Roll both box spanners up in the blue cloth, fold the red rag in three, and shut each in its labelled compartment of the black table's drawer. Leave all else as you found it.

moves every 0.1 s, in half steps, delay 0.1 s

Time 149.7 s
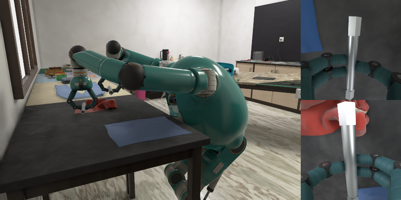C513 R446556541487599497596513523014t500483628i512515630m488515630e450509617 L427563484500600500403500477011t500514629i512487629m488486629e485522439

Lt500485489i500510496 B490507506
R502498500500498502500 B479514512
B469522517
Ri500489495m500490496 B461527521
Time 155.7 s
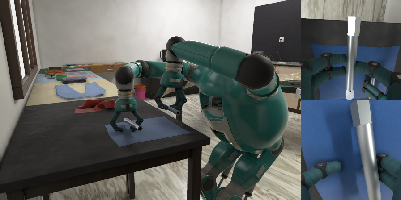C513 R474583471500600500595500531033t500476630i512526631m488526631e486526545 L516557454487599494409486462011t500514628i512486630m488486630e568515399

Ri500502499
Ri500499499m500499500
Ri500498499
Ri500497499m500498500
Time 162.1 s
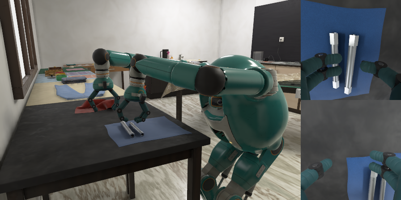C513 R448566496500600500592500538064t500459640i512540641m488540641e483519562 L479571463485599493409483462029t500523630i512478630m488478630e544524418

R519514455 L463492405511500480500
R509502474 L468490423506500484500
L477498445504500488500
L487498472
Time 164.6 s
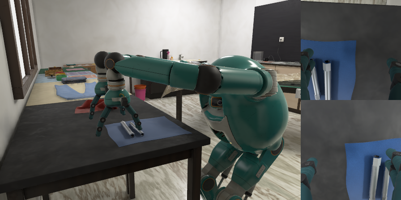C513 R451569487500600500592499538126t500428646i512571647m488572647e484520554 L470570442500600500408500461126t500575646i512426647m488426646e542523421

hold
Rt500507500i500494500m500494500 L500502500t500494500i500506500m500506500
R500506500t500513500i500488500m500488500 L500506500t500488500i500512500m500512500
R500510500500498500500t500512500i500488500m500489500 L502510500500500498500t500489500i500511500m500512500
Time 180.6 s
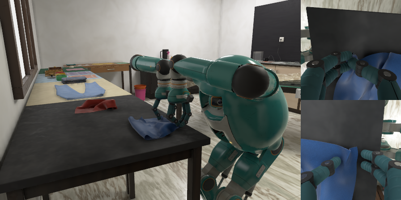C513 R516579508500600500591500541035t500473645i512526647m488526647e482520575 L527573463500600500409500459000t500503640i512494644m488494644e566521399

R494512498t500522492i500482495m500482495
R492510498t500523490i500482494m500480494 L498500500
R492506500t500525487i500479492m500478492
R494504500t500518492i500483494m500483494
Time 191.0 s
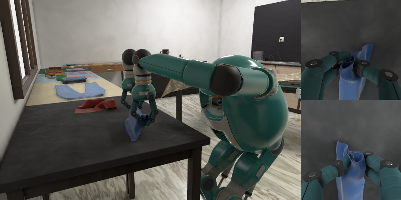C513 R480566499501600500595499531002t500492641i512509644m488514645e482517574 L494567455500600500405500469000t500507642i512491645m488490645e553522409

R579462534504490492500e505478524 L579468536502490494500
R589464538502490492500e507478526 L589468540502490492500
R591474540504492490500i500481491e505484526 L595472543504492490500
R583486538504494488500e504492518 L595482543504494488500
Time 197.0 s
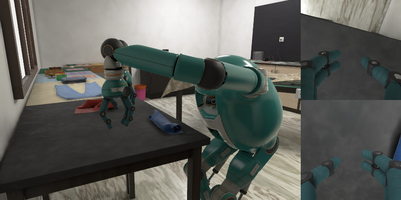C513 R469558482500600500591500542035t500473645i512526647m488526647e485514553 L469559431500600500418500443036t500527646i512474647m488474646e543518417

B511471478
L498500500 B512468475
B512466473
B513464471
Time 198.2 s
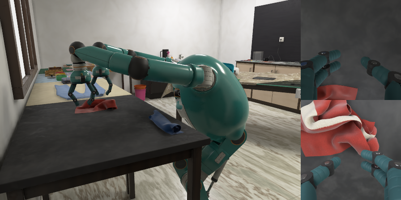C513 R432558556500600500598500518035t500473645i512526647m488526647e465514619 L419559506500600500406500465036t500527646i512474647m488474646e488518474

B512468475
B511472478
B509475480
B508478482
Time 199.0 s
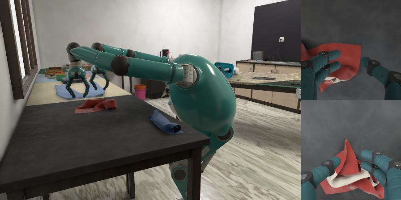C513 R421558593500600500600500507035t500473645i512526647m488526647e462514653 L403559544500600500403500476036t500527646i512474647m488474646e467518506

hold
hold
hold
hold
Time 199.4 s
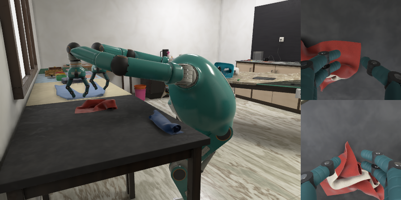C513 R421558594500600500600500506035t500473645i512526647m488526647e462514655 L403559545500600500403500477036t500527646i512474647m488474646e466518508

hold
hold
hold
R498520498500498500500 L496518502500498498500
R494542496 L488540502500494498500
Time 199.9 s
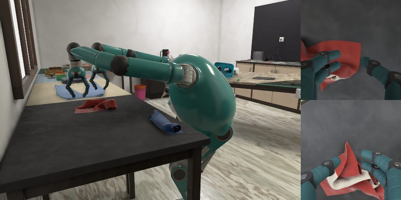C513 R421558594500600500600500506035t500473645i512526647m488526647e462514655 L403559546500600500403500477036t500527646i512474647m488474646e466518508

R492566494500496500500 L482566504500492496500
R490578490500494500500 L478580505502492496500
R492576492500494500500 L482576506502492496500
R494560496 L488560504500494498500
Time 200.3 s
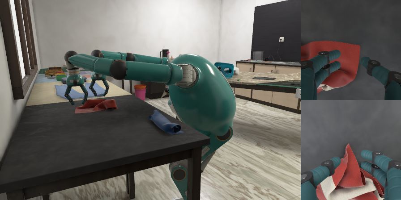C513 R420570592500600500600500509035t500473645i512526647m488526647e460521655 L400571546503600501404503472036t500527646i512474647m488474646e464524511

R498540498e498514502 L494542502500496500500
R500526498 L498528500t500498500i500503500m500503500
R500512500t500506499i500495499m500495499 L502514500t500494498i500504499m500504499
Rt500517495i500487497m500487497 L506512500t500487496i500510497m500509498
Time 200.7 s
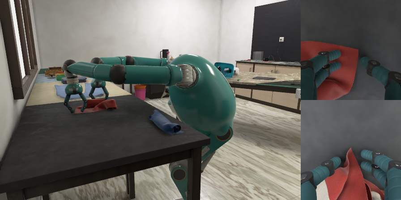C513 R419580592500600500599500511035t500473645i512526646m488526646e460525655 L398580547503600501405503469035t500526645i512474647m488474646e463529512

Rt500529488i500478493m500478493 L506512500t500476491i500517495m500516495
R498508500t500530484i500475490m500474490 L506510500t500476490i500518494m500518494
Rt500520490i500482493m500481493 L506506502t500476487i500521492m500521492
Rt500510497i500489497m500489497 L506502502t500484492i500516494m500516494
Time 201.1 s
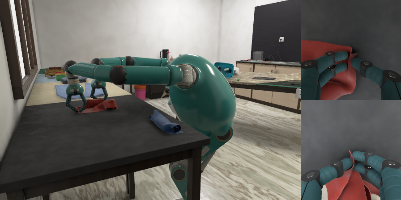C513 R419581592500600500599500511000t500494638i512510642m488510642e460526655 L399581547504600501405504469000t500506638i512489642m488489642e463530511

Ri500489497m500488497 L506502502t500485493i500514495m500514495
Rt500515493i500486494m500485494 L506502500t500484492i500515494m500515494
Rt500518490i500483492m500482492 L506504500t500483491i500517493m500517493
Ri500482492 L506504500500500498500t500482490
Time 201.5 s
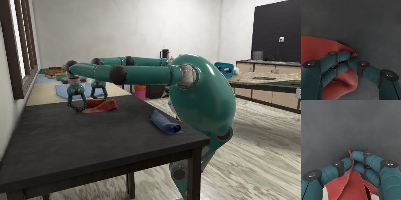C513 R419580592500600500599500511000t500494640i512509643m488510644e460525655 L400581548503600501405504469000t500504639i512491643m488490643e464529510

Rt500519488i500481491m500480491 L508504500i500518492m500518492
Rt500520488 L508506502t500481489
L506506502i500519491m500519491
Ri500481491 L506506502t500480488
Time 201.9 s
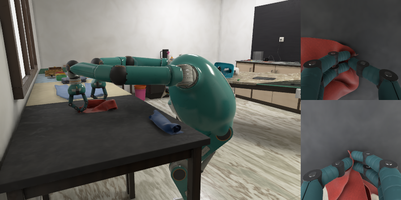C513 R419580592500600500599500511000t500494640i512508644m488509644e460525655 L402581548504600502405504469000t500504640i512491644m488491644e464529509

Rt500521488
Rm500480490
Rt500521487m500479490 Li500520491
R500502500t500521487i500480490 L502504500
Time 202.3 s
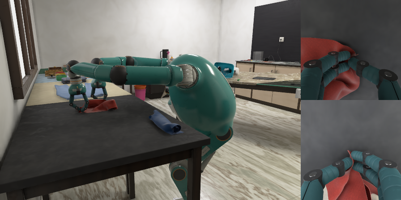C513 R419580592500600500599500511000t500495641i512508644m488508644e460525655 L402581548504600502405504469000t500504640i512491644m488491644e464529509

R498494500 L506496500
R498480500m500481491 L510484502i500520490m500520490
R500466500t500521487i500481490 L514468504t500479487
R502460500m500481490 L516458504
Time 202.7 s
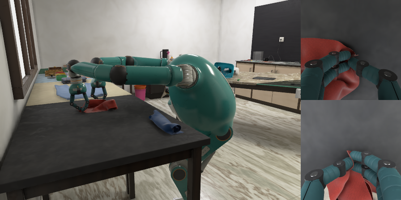C513 R419579592500600500599500511000t500496640i512506644m488506643e460525655 L403580549504600501405505469000t500504640i512492644m488491644e464529508

R500464500i500481490 L516462504
R500472500m500480490 L512472504
R500484500t500522486 L506486502
L502494500
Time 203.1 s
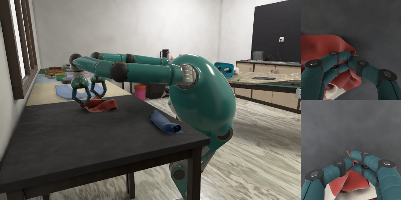C513 R419571592500600500599500511000t500496641i512506644m488506644e460521654 L406572550504600502405504469000t500504640i512492644m488491644e465525506

Ri500480490
Ri500480489
hold
Ri500480489m500480489
R498498500
R496490504500500502500 L498490504500502504500
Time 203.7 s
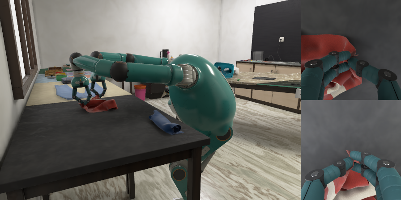C513 R419570592500600500599500511000t500496641i512506644m488506644e460521654 L407571550504600502405505469000t500504640i512492644m488491644e465525506

R492476510500500506500 L494474506498504508500
R483454522500502514500 L488446512498506516500
R475434531499504520500 L484426518495508522500
R471422537497504522500e513454536 L481410520495510528500
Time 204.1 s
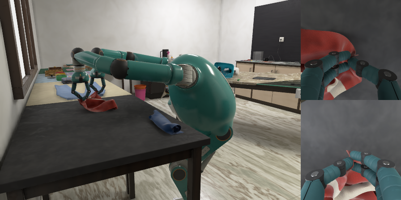C513 R416563595493600500599507510000t500496641i512506644m488506644e461518656 L404563551496600500404496472000t500504640i512492644m488491644e466522507

R469416539497502524500e515448534 L479404519495510530500
R467412539499502526500 L479400521495510530500
R467414539499504526500 L479402523495512530500
R467412541499504526500 L477400521495512530500
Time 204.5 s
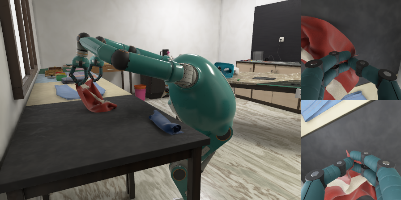C513 R409545603475597499596525507000t500496641i512506645m488506644e464508663 L400542556474597498405474480000t500503640i512492644m488491644e467512509

R469414541499504524500 L477402519495510530500i500520490
R469414539499504524500 L477402521495510530500
R467414539499504526500 L477404521495510530500
R467414539499504526500e522466519 L477404521495512532500t500479487
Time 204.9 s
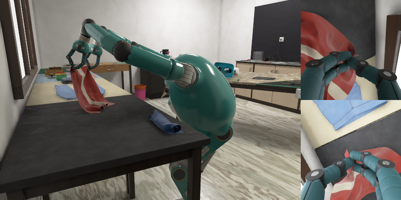C513 R401526612457590499590543504000t500497641i512506645m488506644e468501668 L394520561453588498412453489000t500503640i512492644m488491644e469503513

R467414539497504526500e522466517 L477404519495512530500m500520490
R467414539499504526500t500522486 L479408519495510528500
R467416539499504526500 L482420518495508526500m500521490
R469420535499502524500i500479488m500479489 L486442512497506520500i500520489
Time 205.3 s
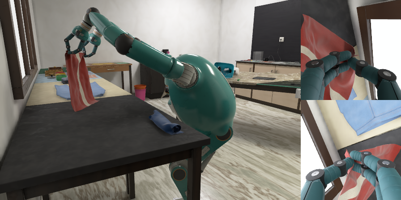C513 R394507621441581500581559501000t500497641i512507645m488506644e472494671 L389499565435576499424435498000t500503640i512493645m488491644e471495518

R473428533499502522500 L490464508498504512500t500479486
R479448525500502516500 L496482504500502506500
R486468516500502510500 L498494500
R494486508
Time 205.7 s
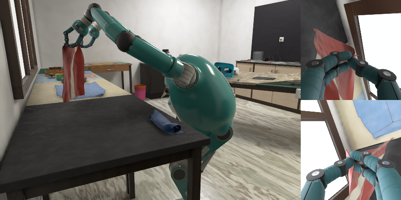C513 R388493627430572500572570500000t500497641i512507645m488506645e474490672 L387492567430571501429430501000t500503641i512493644m488491644e472492521

R498496504
hold
hold
hold
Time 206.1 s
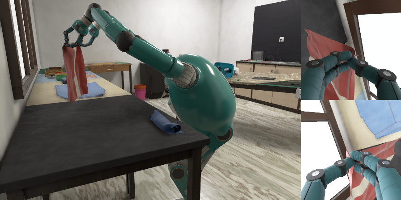C513 R388491627429571500571571500000t500497641i512507645m488506645e474489672 L387492567429571501429429501000t500503641i512493644m488491644e472492521

B500500501
B497496507
B493489519
B489482531
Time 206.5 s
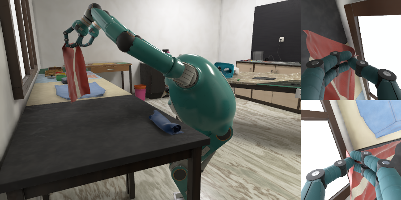C513 R387492625429571499571571501000t500498641i512507645m488506645e474489672 L388493565429571500429429499000t500503641i512493644m488491644e473492521

B486476542
B483471550
B481467557
B481465559
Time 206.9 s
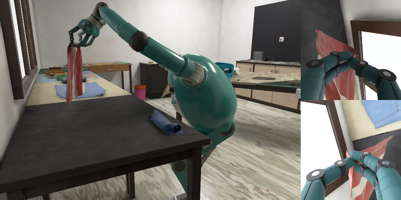C513 R392491613430571490570571511000t500498641i512506645m488506645e472489670 L400492554430571491430429490000t500503641i512493644m488491644e488492520

B481465560
Ri500479488 B481467557
B483470552
B486474544
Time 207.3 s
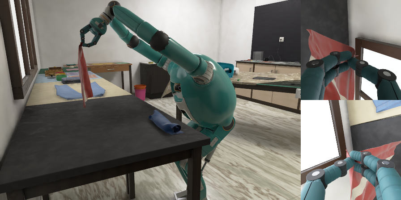C513 R399491598433571478567571522000t500498641i512506645m488506645e468489668 L418492541433571478433429478000t500503641i512493644m488491644e511492523

B489481534
B492488522
B497495510
hold
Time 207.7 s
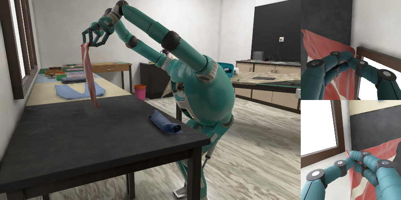C513 R404491591435571472565571528000t500498641i512506645m488506645e466489666 L428492535435571472435429472000t500503641i512494644m488491644e524492527

hold
hold
hold
R502500502 L502498502500500500500
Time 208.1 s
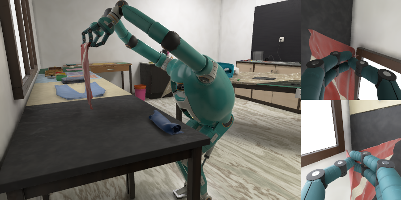C513 R404491590435571472565571528000t500498641i512506645m488506645e465489666 L428492535435571472435429472000t500503641i512494644m488491644e524492526

R500500500 L500500500
hold
hold
hold
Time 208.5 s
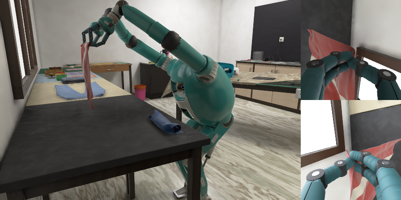C513 R404491590435571472565571528000t500498641i512506645m488506645e466489666 L428492535435571472435429472000t500503641i512494644m488491644e524492527

hold
R514514506502500498500 L514512502500500498500
R530528513502500494500 L530526509502500494500
R545542521502500490500 L550540517504498490500
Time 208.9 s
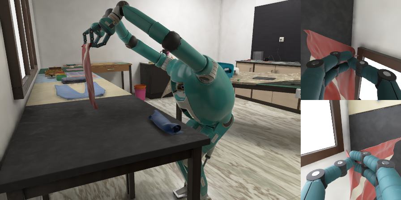C513 R406493591436572473566570529000t500498641i512506645m488506645e465490667 L430494536436571473434430472000t500503641i512494644m488491644e525492526

R557552528504500488500 L561552522506498488500
R565558530506500486500 L567560524506498486500
R569562530506500484500 L571562524506498484500
R571566532506500482500e493516544 L575566528506500482500
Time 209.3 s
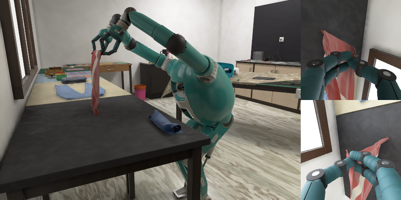C513 R419504596442577475571563531000t500498641i512506645m488506645e463493676 L443505541442577475429437469000t500503641i512494644m488491645e529496518

R575572534509500480500e495514542 L577570530509500480500
R575572534511500480500e495516536 L577570530509500480500
R573570534511500480500e495516532 L573570530509498480500
R569568534509500478500m500478488 L571568530509498478500t500478486
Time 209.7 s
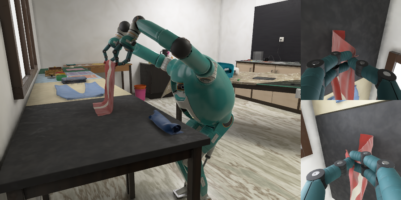C513 R435519603452585479578552534000t500498641i512506645m488506645e461496684 L459520547452585479422448466000t500503641i512494644m488491645e534500511

R569568534509500478500 L571568530509500478500
R573572534511500478500 L573572530509500478500
R575572534511500476500 L575572532511500478500m500522489
R575570534511500476500t500522485e497516520 L575570532511500476500e512516484
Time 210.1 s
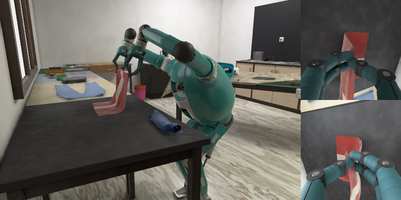C513 R450534610465592485584538537000t500497641i512506645m488506645e460500690 L474535554465592485415461463000t500503641i512494644m488491645e537505506

R573568534511500476500e498516518 L575566532511500476500
R573566534511502476500e496518514 L573564532509500476500i500519490
R573566532511502476500e494520514 L571566530509500476500
R567560530509500478500e496518510 L567562530511500478500
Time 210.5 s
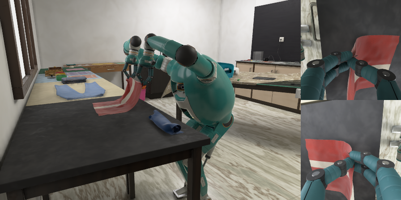C513 R466548617480598491590522539000t500497641i512506644m488506645e459504693 L490549561480598491411478461000t500503641i512495644m488491645e540509503

R563556530509500480500e496518510 L565558528509500478500
R557544528508500482500 L559544526506500482500
R547532523506500486500 L549532521506500486500
R541526519504500488500 L542526517506500490500
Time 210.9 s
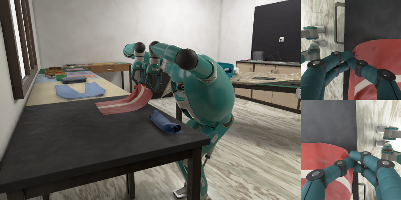C513 R479558623493600497591508540000t500497641i512505644m488506645e459507695 L503559567492600497409492460000t500503641i512495644m488491645e540513502

R540524517504500490500 L540526515504500490500
R534520515504500492500 L532520513502500492500
R524514511502500494500 L524514511502500492500
R512508506502500496500 L514508506
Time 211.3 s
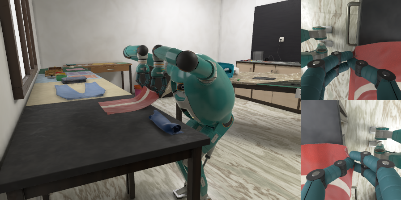C513 R487563626498600499592502540000t500497641i512505644m488506645e458509695 L511564570498600499408498460000t500503641i512495644m488491645e540515501

hold
hold
hold
R484496492 L484496490
R467492481 L467492479
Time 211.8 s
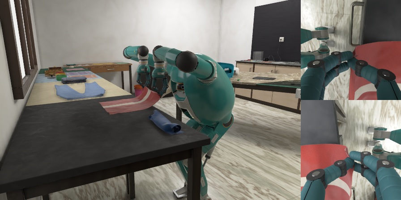C513 R488564626500600500592500540000t500497641i512505644m488506645e458510695 L512565571500600500408500460000t500503641i512495644m488491645e540515501

R447488471e496502490 L447488467
R433486462e496498484 L433486460
R427492460500500498500 L429494458500498498500
R429502462 L431508460502498498500
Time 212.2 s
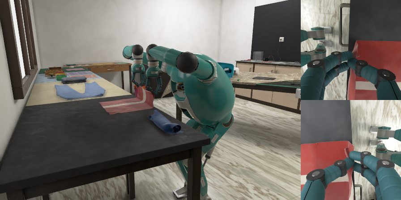C513 R477561620500600500592500540000t500497641i512505644m488506645e457510692 L502562565500600500408500460000t500503641i512495644m488491645e540516501

R441514472502498498500 L439524466502498498500e488516504
R453524479502498498500 L447534473502498496500e486514506
R460528483502498498500 L453538477502498496500e484520506
R462530485502498496500 L457538479502498496500
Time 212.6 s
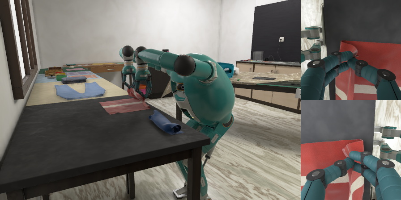C513 R465564614502600501591497541000t500497641i512505644m488506645e455514687 L488566558503600502409504459000t500503641i512495644m488491645e537520502

R464530485 L465530481500498496500
R464532485500500496500 L474522485
R470524489 L484512492500500500500t500488493i500509495m500514494
R478518491502500498500i500480489 L490504496t500508501i500492500m500497499
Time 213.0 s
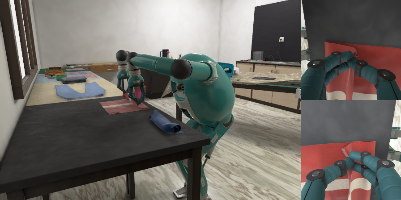C513 R457570610506600502591494542000t500497641i512505644m488506645e454518684 L480573554507600503410507458000t500503641i512495644m488491645e534524503

R486510496t500512492i500489494m500488493 L494500498t500523504i500480502m500485501
R492504498t500492501i500507500m500506499 L494500498t500525505i500479503m500482502
R494500498t500478504i500519502m500518502 L488500496m500486502
R494500496t500475505i500520502m500520502 L480502491t500507501i500493501
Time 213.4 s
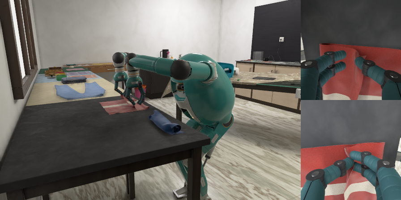C513 R453573609507600503591493542000t500496641i512507645m488507644e453520682 L479573553506600503410507458023t500520644i512480646m488480646e533524504

R488500494 L468502485i500498500
R480502489t500493501i500507501m500507501 L455502479
R468502485i500502500m500502500e500496486 L441496470498500502500
R455502479 L429488464498500504500
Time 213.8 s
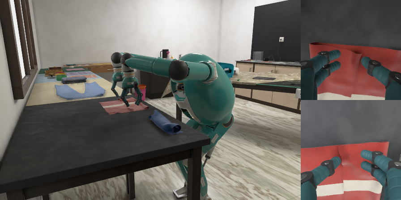C513 R451573607506600503591493542036t500473646i512526647m488526647e453520680 L472574550506600503410507458037t500527645i512474647m488474647e530525506

R439494472498498504500 L419482460498500508500
R425490470498498506500 L417482460496500508500
R415482468496500506500 L429484466496500508500
R413480468496500508500 L449488475
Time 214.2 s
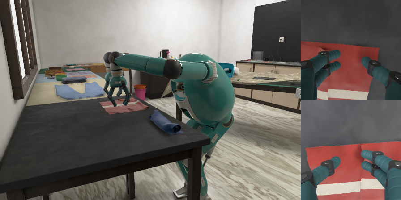C513 R438572602505600502590495543036t500473646i512526646m488526646e453520673 L455571542503600501409503458037t500527645i512474647m488474647e523524512

R427482472 L472492487
R447486479498500506500
R472494489e504490482 L500500500e502500498
Le502498498
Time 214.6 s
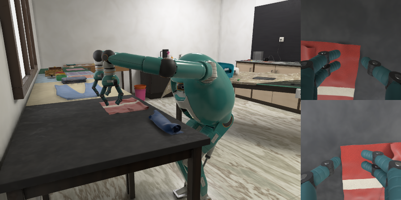C513 R422568596501600500590499543036t500473646i512526646m488526646e454520663 L448569538501600500409501458037t500527645i512474647m488474647e519523517

hold
R500500500
hold
hold
R500498498 L498500498
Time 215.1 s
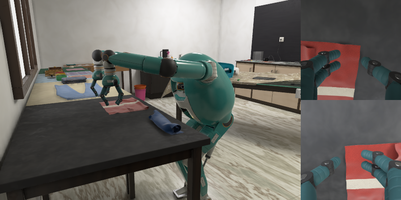C513 R421568596500600500590500543036t500473646i512526646m488526646e454519662 L448569538500600500409500458037t500527645i512474647m488474647e519523516

hold
hold
hold
R500516496500502498500 L494516502
R502534492502504496500 L490534504502502496500
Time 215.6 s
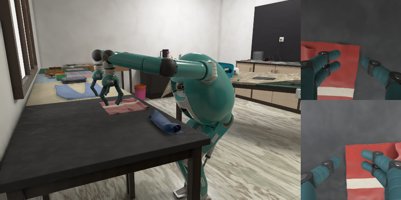C513 R421568595500600500590500543036t500473646i512526646m488526646e455519662 L448569538500600500409500458037t500527645i512474647m488474647e519523516

R502548490502504494500 L488548504502504494500
R502550492502504496500 L488550506502504494500
R502542496 L494542504
R502528498t500503500i500497500m500497500 L498528502t500497500i500503500m500503500
